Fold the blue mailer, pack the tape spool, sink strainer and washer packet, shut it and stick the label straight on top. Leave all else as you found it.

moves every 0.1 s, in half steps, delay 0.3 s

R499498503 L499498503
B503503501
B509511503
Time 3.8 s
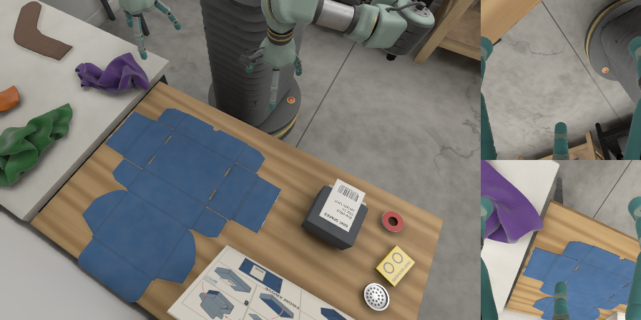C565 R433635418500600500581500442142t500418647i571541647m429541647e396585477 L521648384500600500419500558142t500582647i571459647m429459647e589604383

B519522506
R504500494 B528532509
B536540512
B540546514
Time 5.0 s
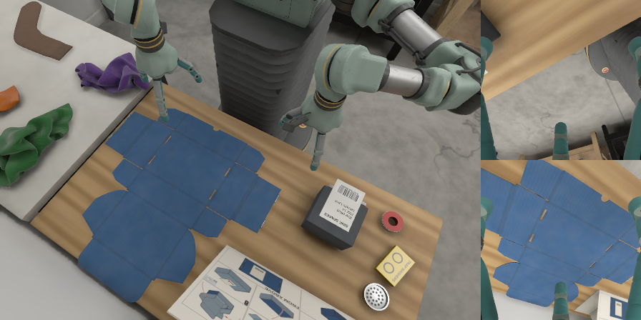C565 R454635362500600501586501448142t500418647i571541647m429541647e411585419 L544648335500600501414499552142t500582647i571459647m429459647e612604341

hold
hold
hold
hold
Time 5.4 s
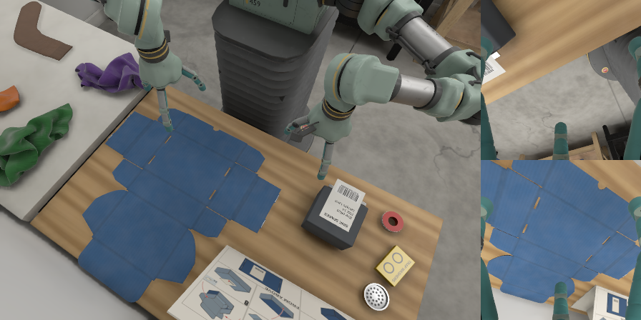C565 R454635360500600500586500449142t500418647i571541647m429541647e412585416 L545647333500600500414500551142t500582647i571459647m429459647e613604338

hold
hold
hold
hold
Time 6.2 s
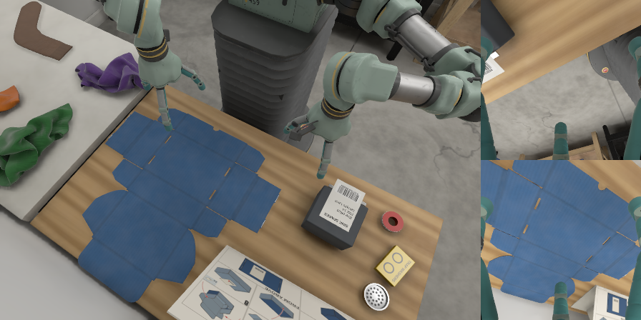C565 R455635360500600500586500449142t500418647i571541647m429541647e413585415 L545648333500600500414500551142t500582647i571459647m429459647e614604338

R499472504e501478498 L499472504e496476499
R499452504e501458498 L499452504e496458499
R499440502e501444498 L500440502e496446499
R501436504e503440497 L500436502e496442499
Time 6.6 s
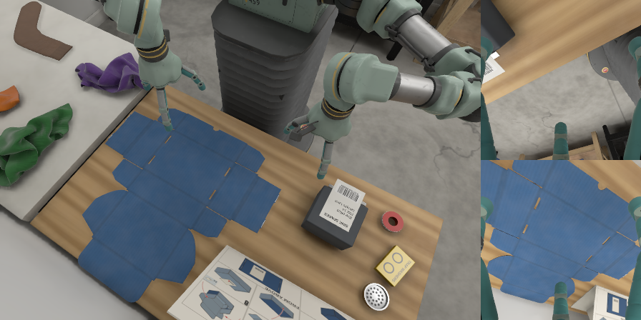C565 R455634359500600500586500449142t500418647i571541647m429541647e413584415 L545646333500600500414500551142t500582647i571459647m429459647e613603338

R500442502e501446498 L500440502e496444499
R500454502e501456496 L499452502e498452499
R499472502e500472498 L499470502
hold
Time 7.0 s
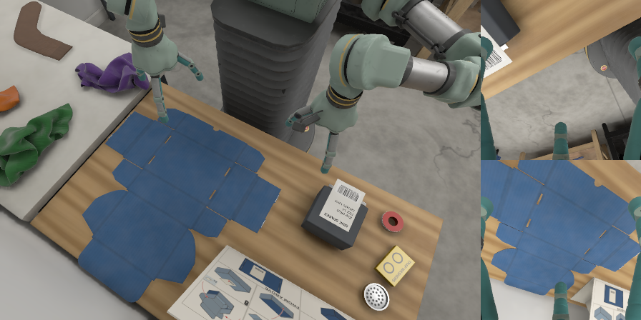C565 R455623360500600500586500449142t500418647i571541647m429541647e413574415 L545636333500600500414500551142t500582647i571459647m429459647e613593338

hold
hold
hold
hold
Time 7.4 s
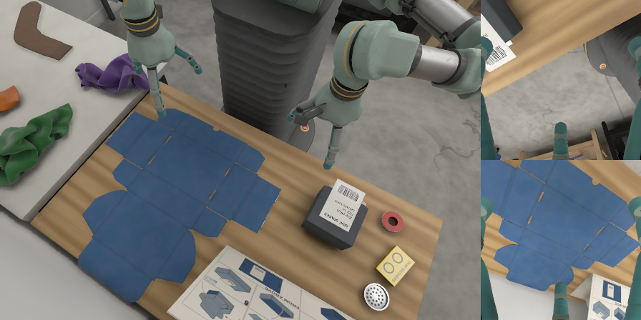C565 R455621359500600500586500449142t500418647i571541647m429541647e413571415 L545633333500600500414500551142t500582647i571459647m429459647e613589338

hold
Lt500485506i493503504m507504504
Lt500453511i476512509m523513509
Lt500422504i456522510m543525510
Lt500405481i449525506m549529506
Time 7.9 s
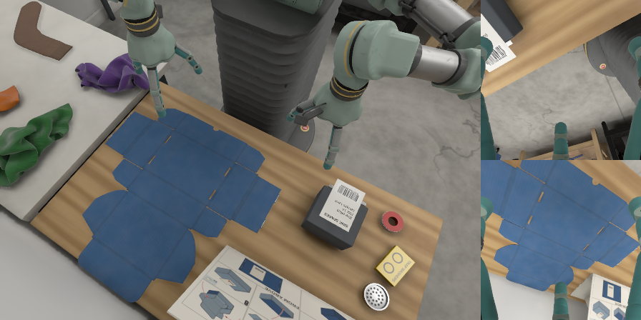C565 R455620359500600500586500449142t500418647i571541647m429541647e413570415 L545633333500600500414500551142t500580648i570459647m430459647e613589338

Lt500427474m536522501
hold
hold
Lt500500499i495504497m505503497
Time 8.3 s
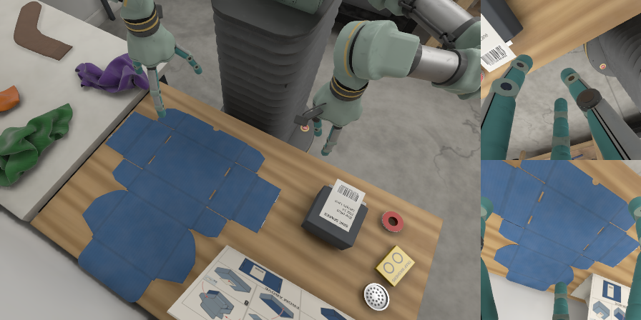C565 R455620359500600500586500449142t500418647i571541647m429541647e413570415 L545633332500600500414500551034t500482642i523482657m475486657e613589338

Lt500512508i495505486m506503487
Lt500525515i498505469m505502469
Lt500528513i505501459m498498459
Lt500519507i509497465m493495466
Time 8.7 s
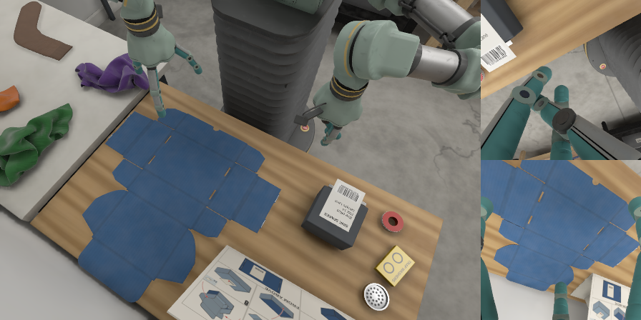C565 R455620359500600500586500449142t500418647i571541647m429541647e413570415 L545633332500600500414500551022t500472634i510490653m487493652e613589338

Lt500517507i503496481
Lt500508502i503498492
Lt500503501i502499497m498499497
R499500502t500503500i497498500m503499500 L499498502500496500500
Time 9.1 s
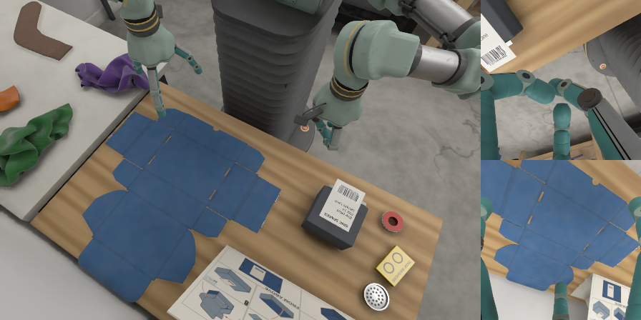C565 R455620359500600500586500449142t500418647i571541647m429541647e413570415 L545633332500600500414500551009t500497646i515491611m485492611e613589338

R496518491500506500500t500512500i490494500m510494500 L486504493501472504500
R492538475500514500500i490494500m510494500 L471510480504442507500
R489556462500520500500t500510500i491495500m509494500 L458516471505420511500
R488562458500524500500t500507499i491495499m509495499 L453518466505410511500
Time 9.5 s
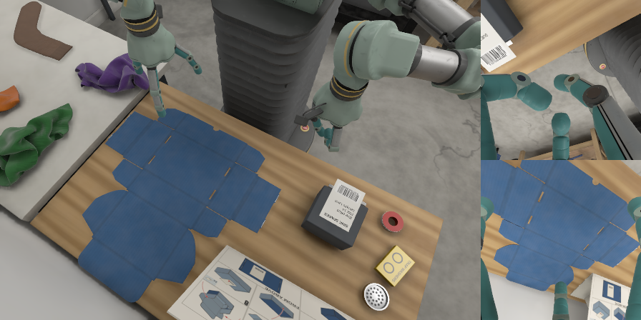C565 R455621359500600500586500448139t500422647i567539647m433539647e413571415 L545633332500600500412499548009t500500647i517490608m484491608e613590338

R488564458498524500500t500506500i491495500m509495500 L453518466507408511500
R488562460498524500500t500505500i491495500m510495500 L453516466509406510500
R486562460498522500500t500506500i490494500m510494500 L453516468511406512500
R488560458500522500500t500507500i491495500m509495500 L453516468511406512500
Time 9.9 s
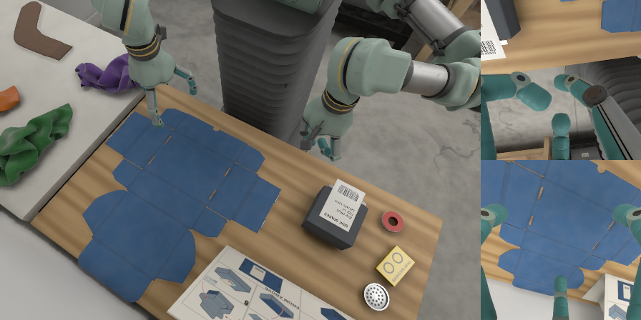C565 R453631352500600501578500438112t500434647i555532647m445532647e415578411 L537636326493600502400493500009t500500647i517490608m483491608e609595336

R488562458500522500500t500508500i496498500m504498500 L455518466513408511500
R488562458498524500500t500508500i497498500m503498500 L453518466515408511500e457550494
R488562460498524500500t500502500i499499500m501499500 L455518466519408510500e453550495
R488562460498522500500t500504500i488493499m511493499 L453516468519408510500e454550497
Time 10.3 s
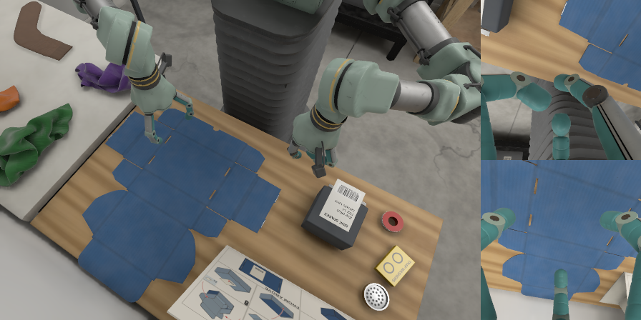C565 R451642344500600501569501428092t500442647i545526647m455526647e419585407 L529639320485599502416488447009t500500647i517490608m483491608e603602335

R488560460498522500500t500499500i499499500m501499500 L453516466521410509500e454546499
R488560460498522500500t500504500 L453516468523410509500e452546499
R490558465498520500500 L453518466525410508500
R491552473500518500500 L453518468525410508500e455534501
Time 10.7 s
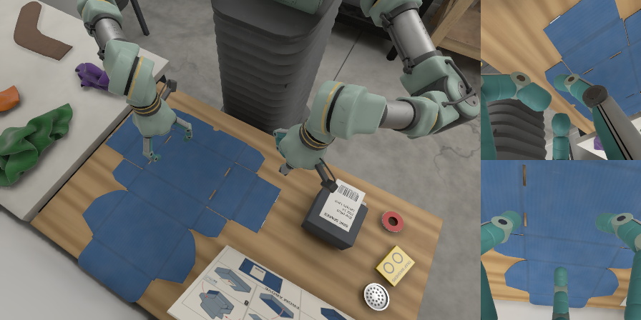C565 R449653336500600500559500419079t500447647i539522646m461522646e424593402 L521643314477597503456493410009t500500647i517490608m483491608e596610334

R494546483i501501500m499501500 L453518466527412508500e455528501
R496538491t500501500 L453516468529412509500e459520500
R500536498 L453516468531412509500e455524501
R498532500498500500500 L455516468533412508500e455520501
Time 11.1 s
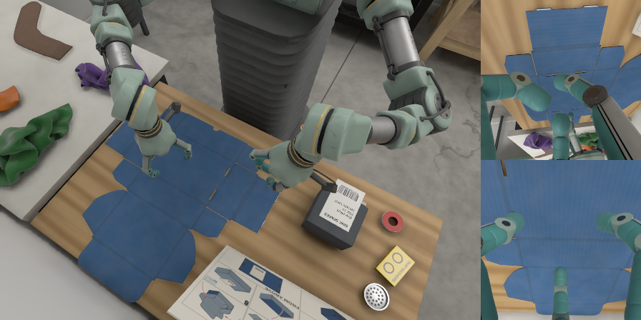C565 R447663330500600501549500413084t500449647i543525647m457525647e429599399 L513646307470595504508507401009t500500647i517490608m483491608e589616334

R499532504 L453516466535412508500e453518501
R499532504 L453518466535414508500e455516503
R501532504 L453518466537414508500e453514503
R501532504 L455518468539416509500e450516504
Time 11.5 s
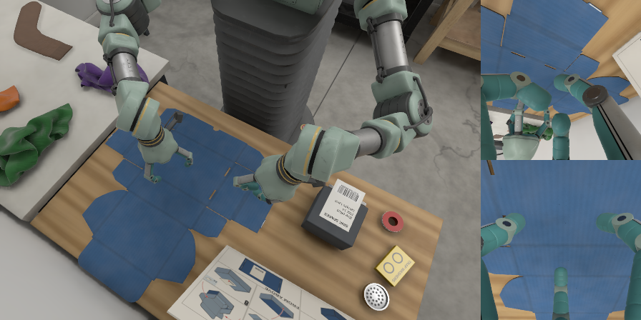C565 R447670330500600500549500413084t500450647i543525647m457525647e431603399 L505650301463593505555526420009t500500647i517490608m483491608e582620334

R500530502 L457518467541418509500e451512504
R501532504 L459524469539422507500e452514505
R501530504 L464534472528444506500
R501528504 L472544476
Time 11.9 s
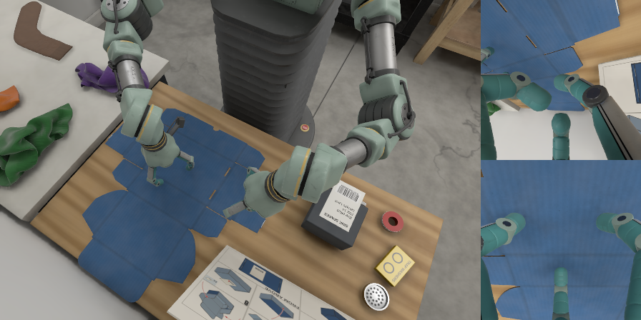C565 R447676330500600500549500413084t500450647i543525647m457525647e432607399 L497653295455589506582544464009t500500647i517490608m483491608e575623334

R499530504 L480554476504490501500
R499534504 L484556477
R499536504 L488544482
Ri500502501
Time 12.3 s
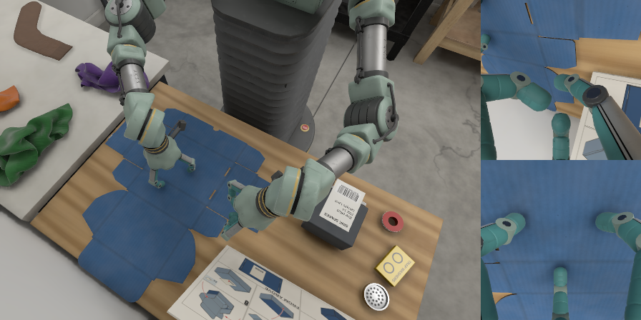C565 R447678329500600499549499413083t500450646i543524646m457524646e433609398 L492660290451587506587549491009t500500647i517490608m483491608e568625335

Rm499503501
Ri500504501
Rt500502501i499504502m499504502
hold
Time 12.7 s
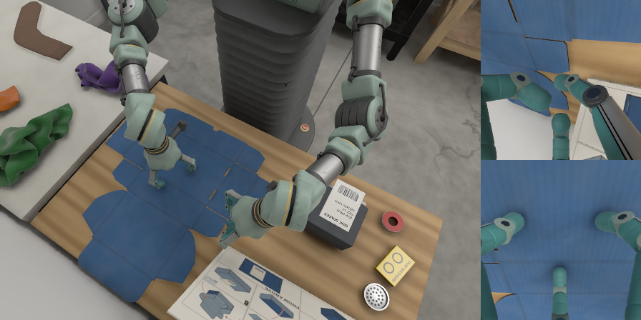C565 R447678329500600499549499413084t500449646i544523645m457523646e434609398 L491666288452587505587549491009t500500647i517490608m483491608e565626336

Ri499505503m499505502
Ri499505502 L498498499
Rt500502500 L496498499
Rt500503500i499506502m499506501
hold
Rm498506501 L498498499
Ri499507502m498506501
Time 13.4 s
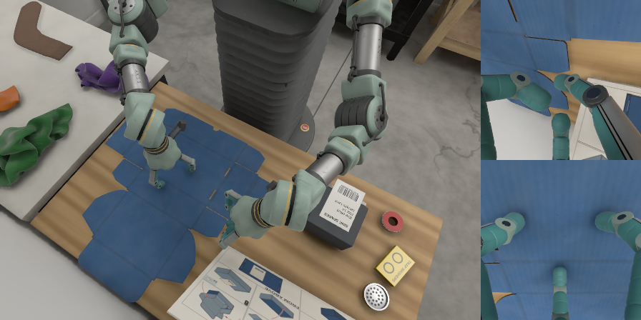C565 R447678329500600499549499413083t500449647i544523646m457523646e434609398 L490666287452587505587549491009t500500647i517490608m483491608e564626336

hold
Rm498507501 L497514497
R499538506i499507502 L491542488
L488566482
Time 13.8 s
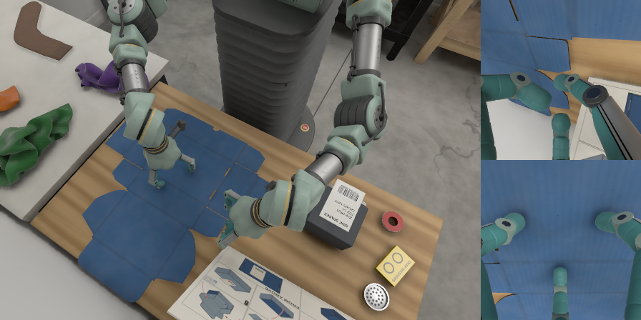C565 R447678329501600499549499413083t500450646i544524646m457524646e434609398 L490665287452587505587549491009t500500647i517490608m483491608e564626336

Ri499508502 L486570483
Rt500502501m498507501 L489558488
L495542495
L498528499
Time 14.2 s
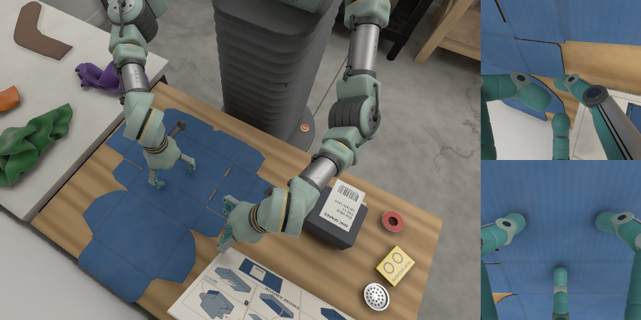C565 R447678330501600499549499413083t500450646i543524647m457524646e434609398 L489674285452587506587549491009t500500647i517490608m483491608e560627337

L496516501
L492508502
Rm497507501 L487504507
L484502510t500502501
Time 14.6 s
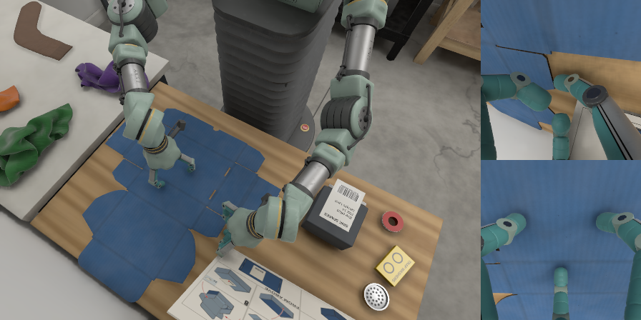C565 R447678330501600499549499413083t500451647i543525647m457525646e434609398 L488679285451587505587549491010t500499646i517490608m483491608e558628338

L482502511t500503501
L487498507
Rt500501500 L489492507t500503501
Ri500508501 L489482507502500500500t500502501
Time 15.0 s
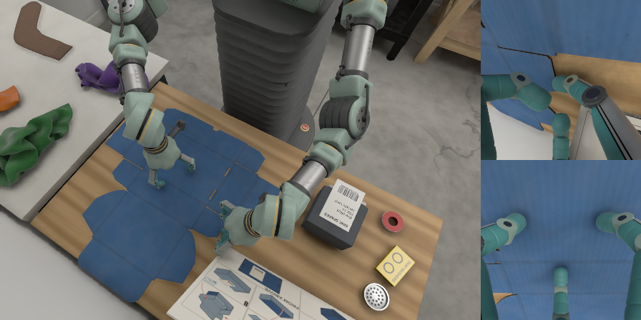C565 R447678330501600499549499413083t500451647i543525647m457525646e434609398 L486679285452587505587549491010t500499646i517490608m483491608e557629338

L488466509
Rm498505502 L484452510t500498500
Rt500501501i500509501m499505502 L479444513
Rm499504502 L473448517t500495498e498476490
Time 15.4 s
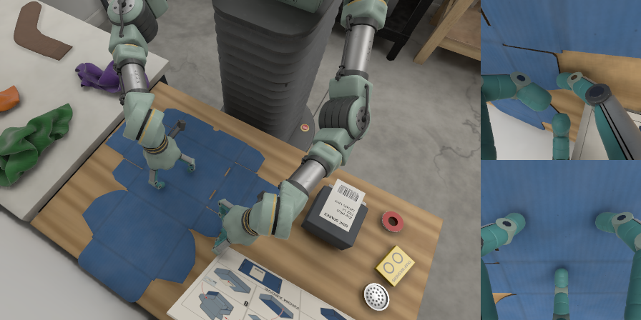C565 R447678330501600499549499413085t500450646i543524647m456527646e434609398 L485677286452588505587548491013t500505649i517490608m483491608e557628338

L470458520t500493497
L479472513t500492496
Ri500510501m499504501 L497484503t500491496
Rm499503501 L516512490t500493496
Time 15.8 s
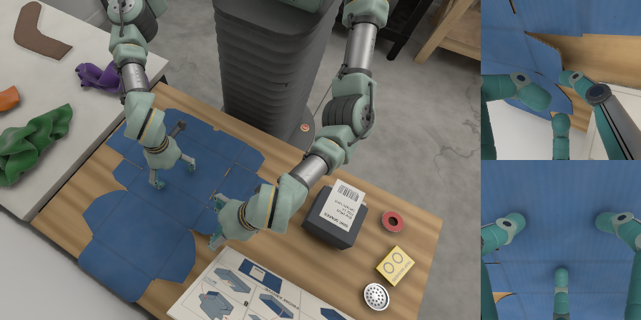C565 R447678330500600499549499413085t500450647i543524646m456527647e434609398 L483668287452588504587548492013t500505649i517490608m483491608e558624336

Rt500501500 L533554482
Rm500502501 L533578484t500501500
Ri500510501 L515574494t500503502
L497546503
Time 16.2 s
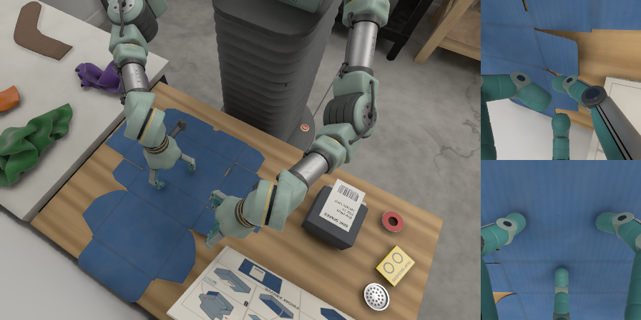C565 R447678330500600499549499413085t500450647i543525646m456527647e434609398 L484669287452588505587548491012t500496645i517490608m483491608e558624336

Rm500501500 L491522504t500502501
hold
hold
R499538504m501500501
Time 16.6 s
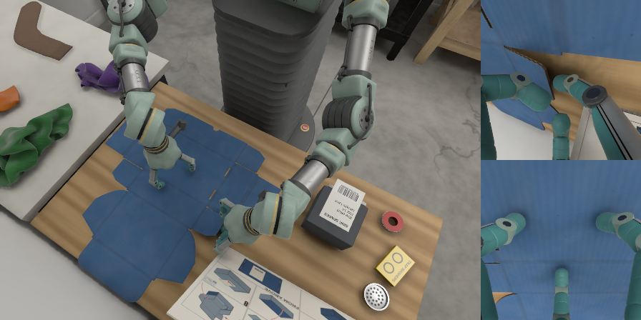C565 R447678330500600499549499413085t500450647i543525646m456527647e434609398 L486679286452587505587549491010t500499647i517490608m483491608e558628338

hold
Ri500511502
Rm501499502
Rm502499502
L500502500
Ri501512501m502499501
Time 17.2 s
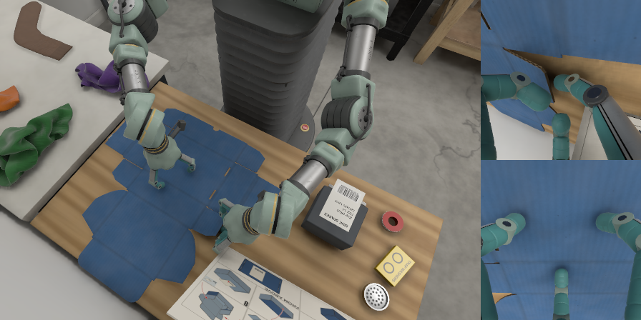C565 R447678330501600499549499413085t500450646i543524646m456527646e434609398 L486679286452587505587549491010t500500646i517490608m483491608e558628338

hold
Rm503498501
hold
L498500500t500501501
L489500507
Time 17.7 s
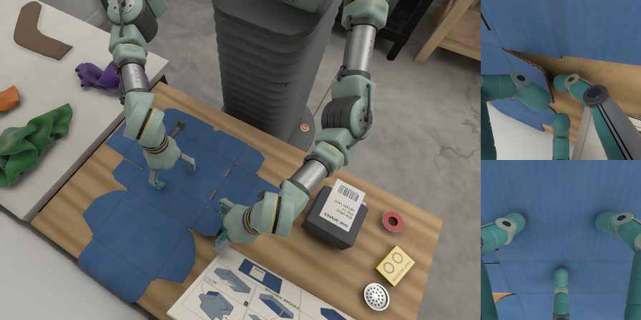C565 R447678329501600499549499413085t500450647i543525647m456526647e434609398 L486679286452587505587549491010t500499646i517490608m483491608e558628338

Ri500505501 L479496513
Rt500507500i493494500m508496500 L473484515
Rt500513499i485487498m515492498 L475468514
Rt500520497i477483495m523487495 L473450515
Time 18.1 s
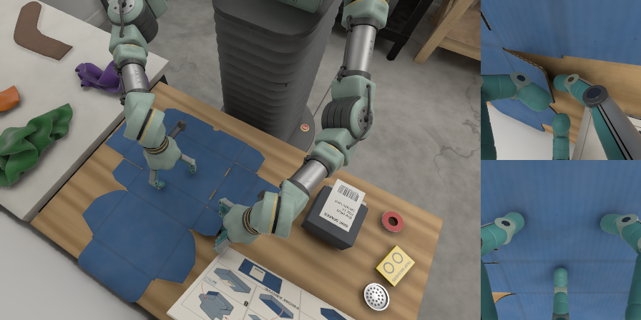C565 R448678329501600499549499413088t500449647i545530646m456525647e434609398 L485679287452587505587549492010t500500647i517490608m483491608e558629338

Ri476483496m523487495 L464440521
Rt500516498i485489498m513493498 L448442531t500499499
Rt500509500i501499502m497501502 L436452540
Rt500505501i509504503m490506503 L426472545
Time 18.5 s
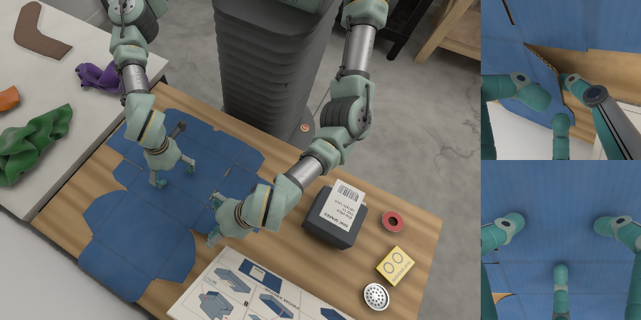C565 R447679330499600501548501412060t500452645i529518643m472516643e435609397 L480672290452587505587548492010t500501648i517490608m483491608e557627337

Rt500503501i511506504m488507504 L424492545t500498499
Rt500502501i513507504m486508504 L428514544
Rt500501501i514508504m486508504 L438532540
Rt500501501m486508503 L452546530t500498499
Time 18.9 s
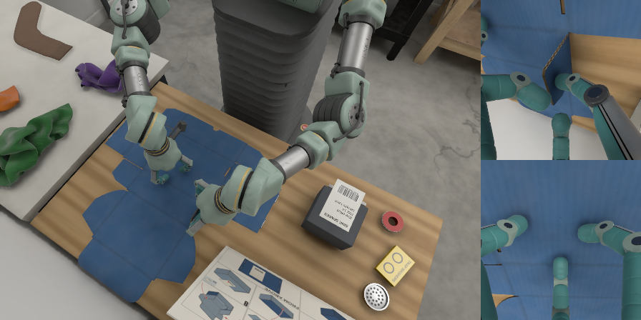C565 R447679330498600502549503413055t500452645i525515643m475514643e436608397 L469666297452587505587548491010t500501647i517490608m483491608e550625338

Rt500500501i514508503m487508503 L462552523
Ri513508503 L475548514
Rm489507503 L484542510
Rt500500501i512508503 L493528504t500501500
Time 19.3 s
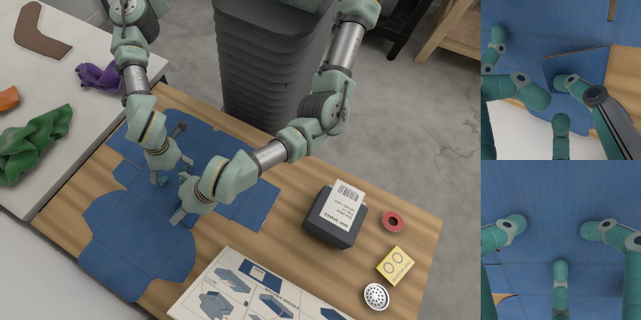C565 R447679330499600501549502413062t500451645i529516643m470517643e435609397 L459673302452588505587548491010t500499646i517490608m483491608e543628342

L498510500
Rm491506503 L507480494t500504502
L520450487t500505503
L543430473t500505503
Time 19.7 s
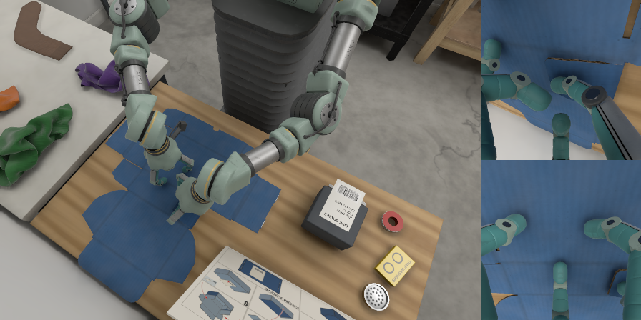C565 R447678330499600501549501413067t500451645i533518643m466519644e435609397 L458678303452587505587549491013t500495644i517490608m483491608e541629343

Rt500500501m492506502 L564432460t500504502
L580458450t500501501
L590480447500500500500
L602500469
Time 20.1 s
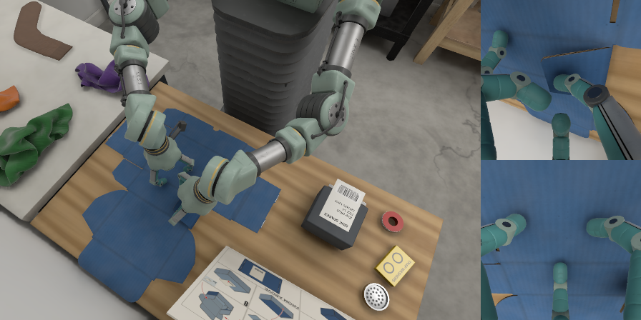C565 R447678330499600501549501413069t500451645i535519644m466519645e435609397 L463669300452587505587548491010t500501647i517490608m483491608e547626339

L609504500
L609508535t500499500
L603510559
L593516578
